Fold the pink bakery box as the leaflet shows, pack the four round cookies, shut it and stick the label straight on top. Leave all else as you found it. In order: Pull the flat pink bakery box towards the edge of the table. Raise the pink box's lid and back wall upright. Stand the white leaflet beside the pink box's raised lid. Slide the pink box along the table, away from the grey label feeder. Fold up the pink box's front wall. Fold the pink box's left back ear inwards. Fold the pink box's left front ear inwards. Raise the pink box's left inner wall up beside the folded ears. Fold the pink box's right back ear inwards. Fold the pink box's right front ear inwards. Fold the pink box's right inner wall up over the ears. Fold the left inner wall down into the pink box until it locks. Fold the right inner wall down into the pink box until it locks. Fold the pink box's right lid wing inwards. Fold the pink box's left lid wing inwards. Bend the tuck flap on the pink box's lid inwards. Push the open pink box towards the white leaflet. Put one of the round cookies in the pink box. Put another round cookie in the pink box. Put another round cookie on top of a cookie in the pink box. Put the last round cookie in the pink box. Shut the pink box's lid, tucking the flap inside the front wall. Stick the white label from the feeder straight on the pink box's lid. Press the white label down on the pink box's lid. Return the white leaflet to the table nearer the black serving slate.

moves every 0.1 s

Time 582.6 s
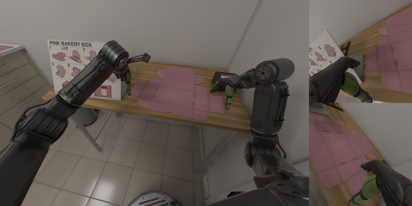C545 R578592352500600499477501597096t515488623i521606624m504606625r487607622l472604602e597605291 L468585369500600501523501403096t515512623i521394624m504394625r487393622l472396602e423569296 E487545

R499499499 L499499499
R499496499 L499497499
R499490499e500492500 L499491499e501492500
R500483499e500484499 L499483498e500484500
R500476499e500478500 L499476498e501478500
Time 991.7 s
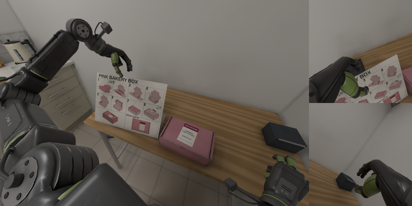C541 R608608293561554557540416537026t515526624i523567625m506568625r490541566l478539560e579627184 L466560379531594486462499408055t515488624i523418625m506418625r490460567l478461559e399555315 E538541

L495467467503502503500
L498479479
L500492492
hold
hold
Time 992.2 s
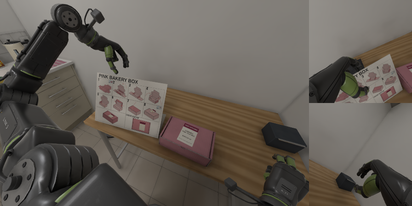C541 R608608294561554557540416537026t515526624i523567625m506568625r490541566l478539560e579627184 L464553372529595488461500408055t515488624i523418625m506418625r490460567l478461559e398555314 E538541

hold
hold
hold
hold
hold
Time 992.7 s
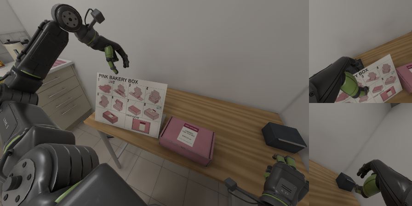C541 R608608294561554557540416537026t515526624i523567625m506568625r490541566l478539560e579627184 L464553372529595487461500408055t515488624i523418625m506418625r490460567l478461559e398555314 E538541

hold
hold
hold
hold
hold
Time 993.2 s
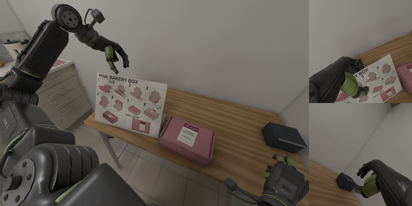C541 R608608294561554557540416537026t515526624i523567625m506568625r490541566l478539560e579627184 L464553372529595487461500408055t515488624i523418625m506418625r490460567l478461559e398555314 E538541

done
